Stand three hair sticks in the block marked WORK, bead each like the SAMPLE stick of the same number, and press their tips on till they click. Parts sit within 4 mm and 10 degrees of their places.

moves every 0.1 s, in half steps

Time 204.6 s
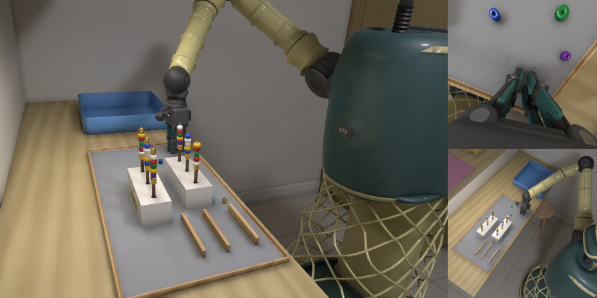C522 R465616537500600500444500583011e501482623

hold
hold
R500490500
R501478496
R504456485e514484502
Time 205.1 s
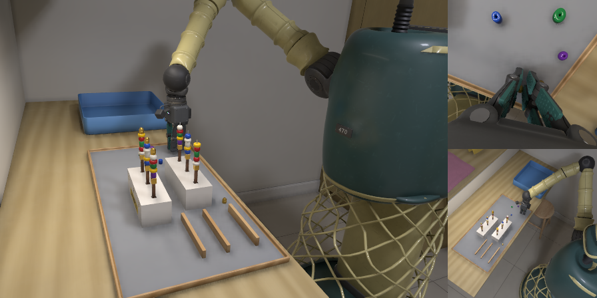C522 R465613536500600500444500583011e502481623

R504436468e516474494
R505426448e510466476
R508422428e505462458
R508424420e503460449
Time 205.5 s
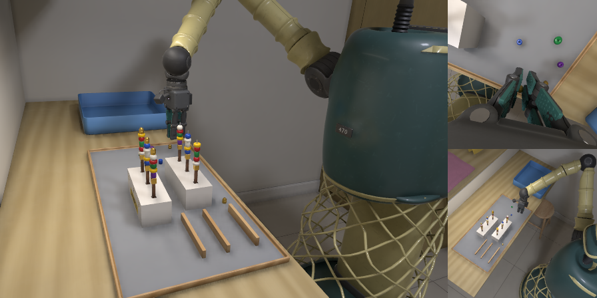C522 R467597524500600500444500583011e504474618

R508424420e505462450
R508424420e505464450
R510424420e505466450
R511424418e505468448
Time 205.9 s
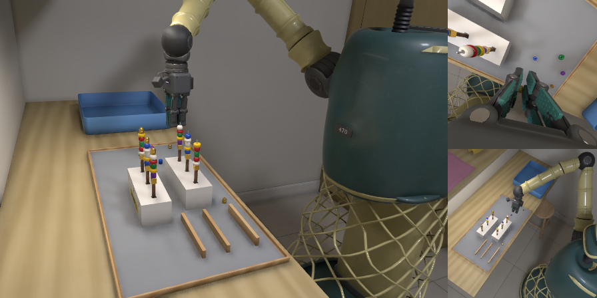C522 R469580507500600500444500583011e505466607

R509426418e506470444
R509440418e501474438
R508458420e497480437
R507482432e492488442
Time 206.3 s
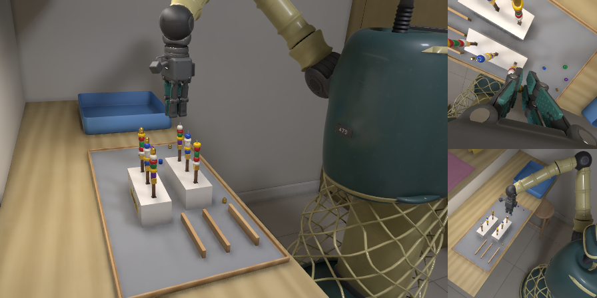C522 R470569489500600500444500583011e506460593

R505498448e491494454
R503506472e492500473
R501508490e496502491
R500506500e498502500
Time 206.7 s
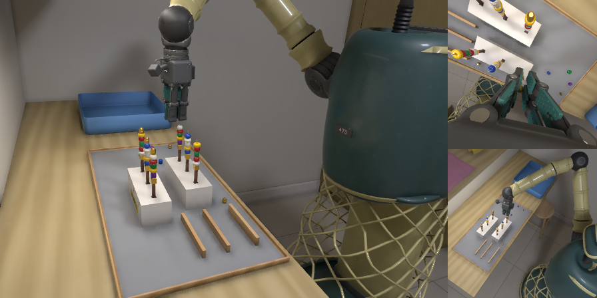C522 R471570484500600500444500583011e505459586

R500504500e498502501
hold
hold
R502500500
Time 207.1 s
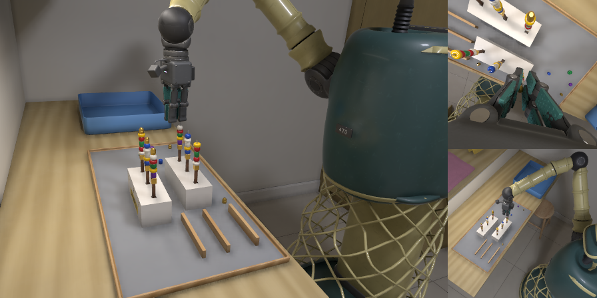C522 R471571484500600500444500583011e504459586

hold
hold
R500500502
hold
hold
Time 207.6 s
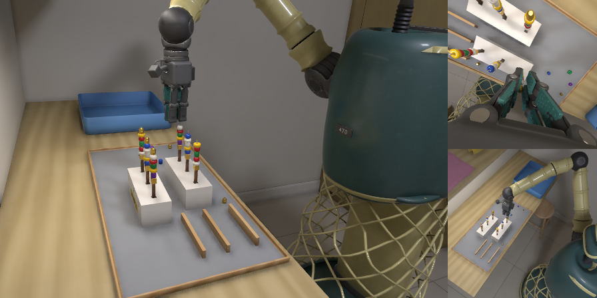C522 R471571484500600500444500583011e504459587

R500500498
hold
R500502500
R500506500
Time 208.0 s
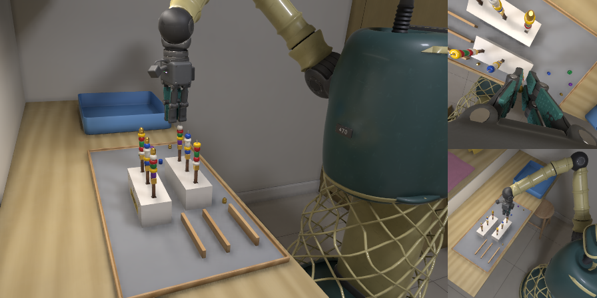C522 R471571484500600500444500583011e504459587

R502508500
R502508500
R500506500
R500506498
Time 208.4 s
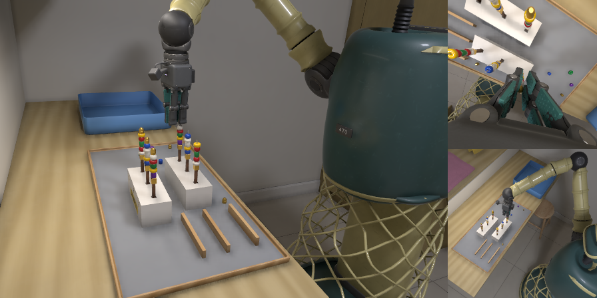C522 R471573484500600500444500583011e504460586

R500508498
R500510500
R500508500
hold
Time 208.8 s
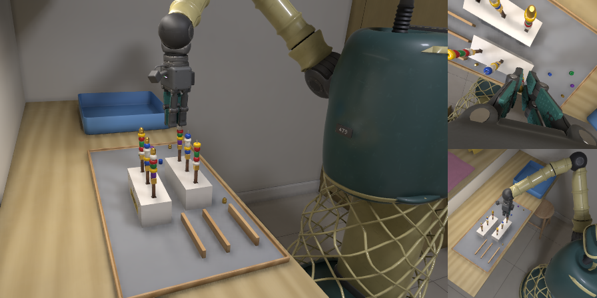C522 R471574484500600500444500583011e503460585

hold
R500502500500500500518
R500500500
R500498500
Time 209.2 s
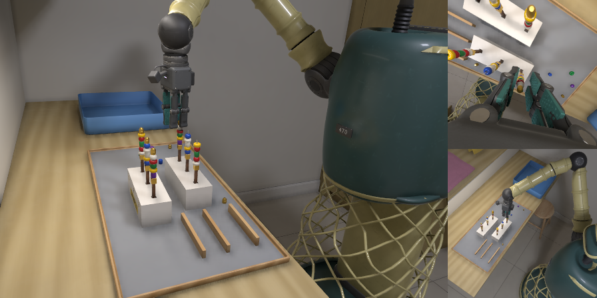C522 R471574484500600500444500583029e503460585

hold
hold
hold
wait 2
R502492500
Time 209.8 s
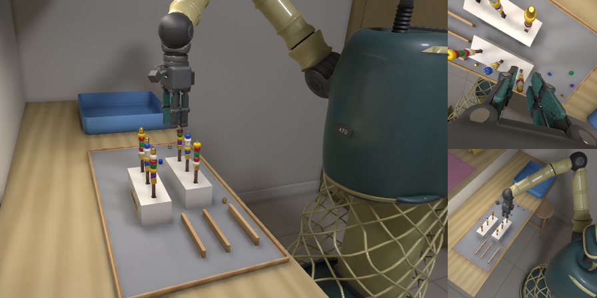C522 R471574484500600500444500583029e503460586

R501482502500502500503
R498464510e511494521
R494454525e515496539
R486472556500504500500e516502560
